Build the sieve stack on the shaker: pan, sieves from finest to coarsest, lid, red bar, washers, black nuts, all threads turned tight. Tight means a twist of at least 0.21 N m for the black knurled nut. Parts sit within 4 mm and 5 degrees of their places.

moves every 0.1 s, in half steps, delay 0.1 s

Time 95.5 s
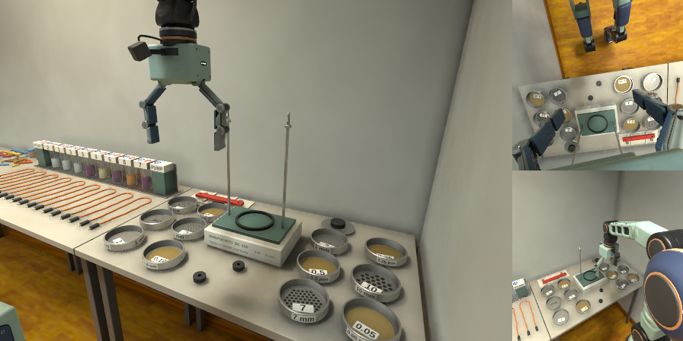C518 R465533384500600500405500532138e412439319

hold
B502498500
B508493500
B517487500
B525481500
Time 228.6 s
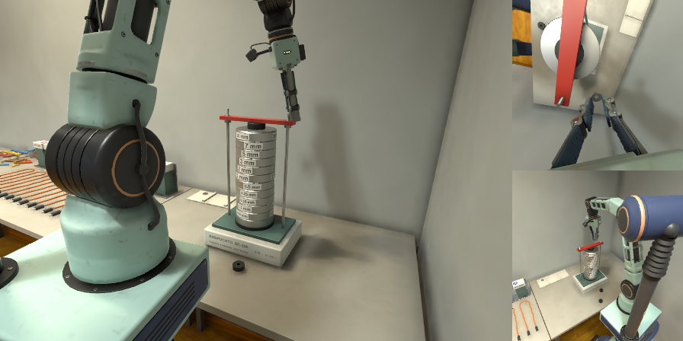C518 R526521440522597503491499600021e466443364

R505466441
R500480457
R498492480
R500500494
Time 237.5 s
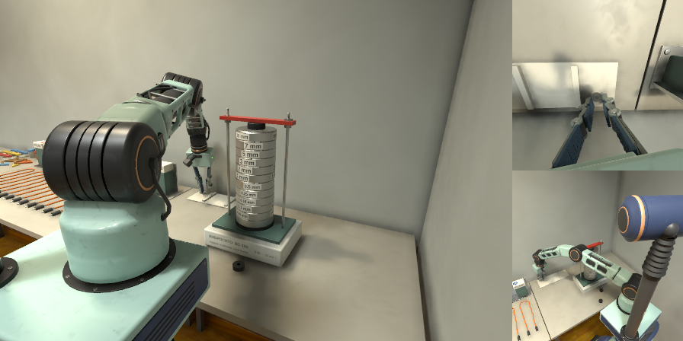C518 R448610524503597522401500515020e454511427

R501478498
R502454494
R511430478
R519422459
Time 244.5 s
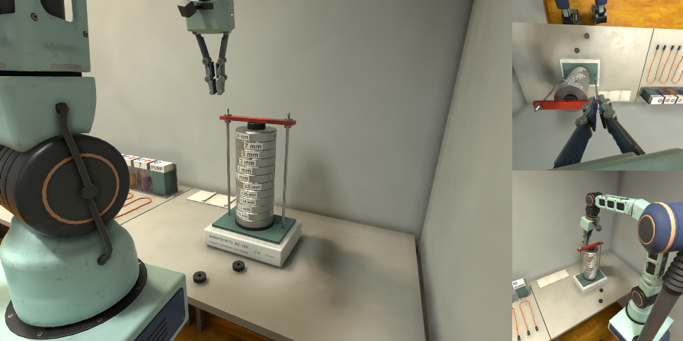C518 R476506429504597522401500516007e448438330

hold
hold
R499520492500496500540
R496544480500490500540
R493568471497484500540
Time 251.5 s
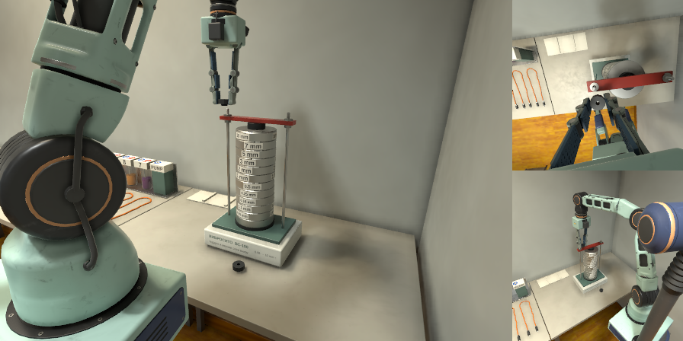C518 R479512438500600500595500470031e469446352

hold
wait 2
R504502514
R506504524
R506506526
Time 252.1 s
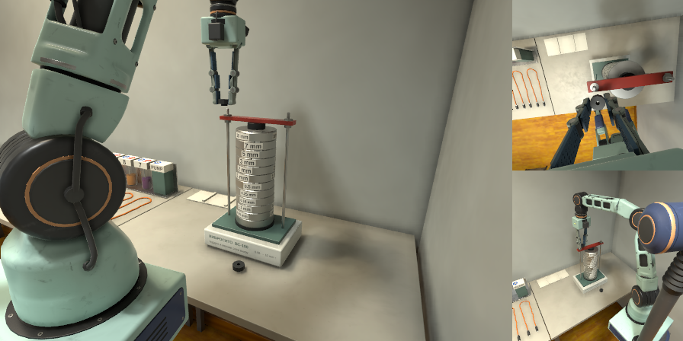C518 R479512439500600500595500470031e470446353

R506504521
R505504515
R505508510
R502514504
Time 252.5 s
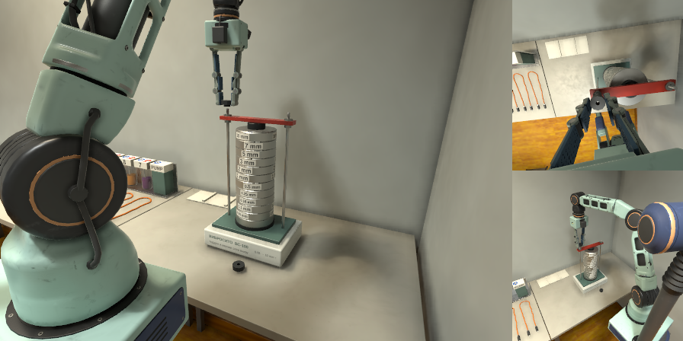C518 R480513444500600500595500470031e472449358

R499518502
R500512500
hold
hold
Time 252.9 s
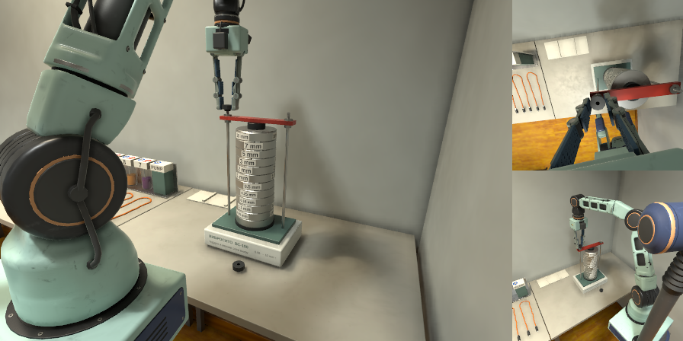C518 R481516445500600500595500470031e473449358

hold
R500508500
R500514500500506500500
R500510500500542500500
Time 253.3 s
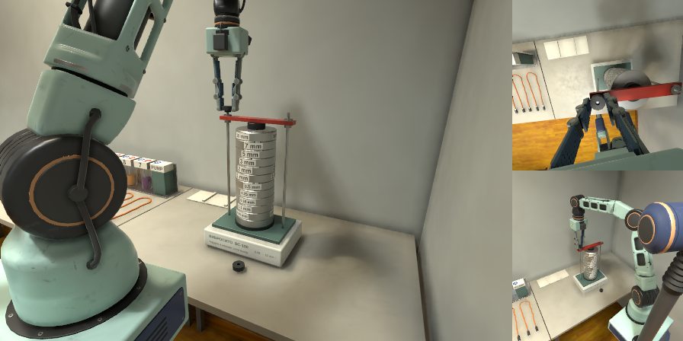C518 R481517445500600500595500470031e473449358

R503508500500582500500
R501508498498600499500
R501508498498606499500
R501508498497604500500
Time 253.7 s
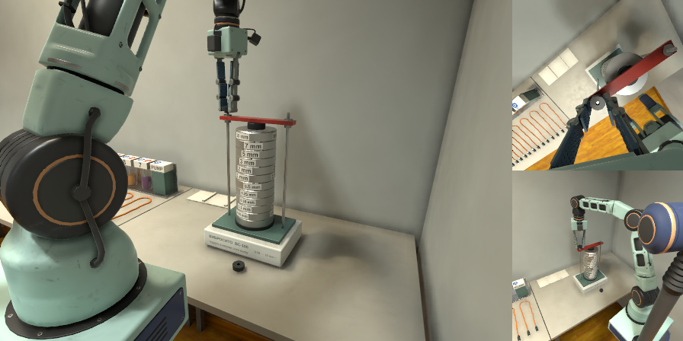C518 R481517445500600501561500421030e470448358

R501508498497604500500
R501508498497604500500
R501508498497604500500
R500508500497606500500
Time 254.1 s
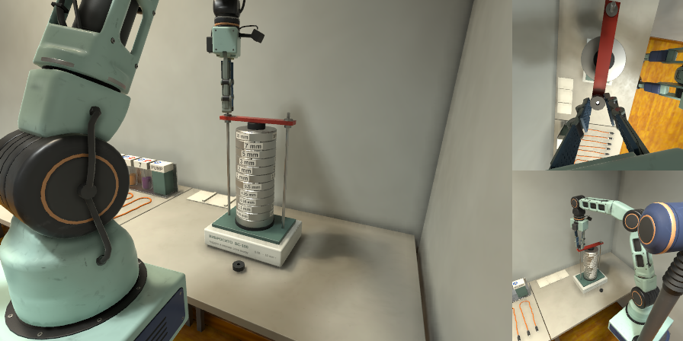C518 R481517444500600501487501401030e467448358

R500508500497604500500
R500508500497604500500
R500508500497604500500
R498508499497604500500
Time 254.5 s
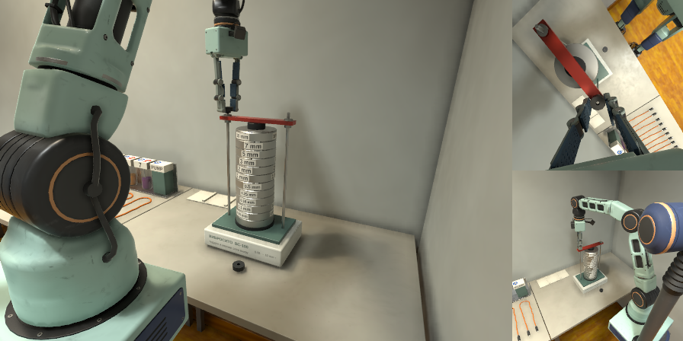C518 R481517444500600501421501439030e464447359

R498508499499604502500
R498508499499604502500
R498508499497604500500
R497508500497606500500
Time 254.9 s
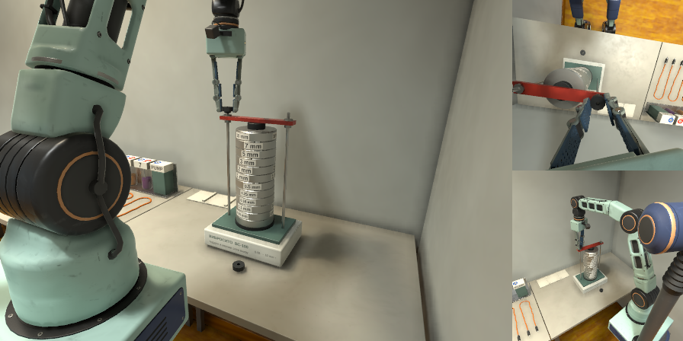C518 R481517444500600501401500513030e461447359

R497508500499604502500
R499508502499602502500
R499508502499604502500
R499508502499606502500
